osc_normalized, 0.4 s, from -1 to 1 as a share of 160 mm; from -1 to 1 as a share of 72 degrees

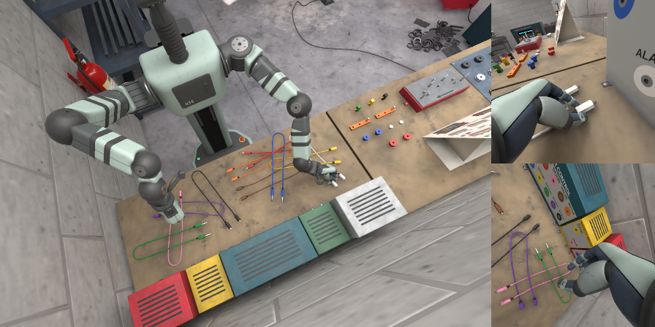R 492 -224 321, -40 -21 -89, 90 8 -42, 12, tips 13 22 105, 13 56 105, 5 37 62, -8 34 56. L 593 415 13, 58 12 -81, 16 -99 -3, 5, tips 14 -27 105, 13 -53 106, 5 -36 62, -8 -34 56. Base. Camera 732 -5 1092, -35 8 -93, 41 91 -8

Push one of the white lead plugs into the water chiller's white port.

[0.005, 0.002, -0.002, 0.000, 0.000, 0.000, 0.71, 0.000, 0.000, 0.000, 0.000, 0.000, 0.000, 0.000, 0.000, 0.000, 0.000, 0.000, 0.000, 0.000, 0.004, 0.154, 0.000, 0.000, 0.000, 1.00, 0.009, -0.068, -0.029, 0.013, 0.060, -0.029, 0.001, 0.005, -0.027, 0.000, -0.005, -0.021, 0.000, 0.000, 0.000]
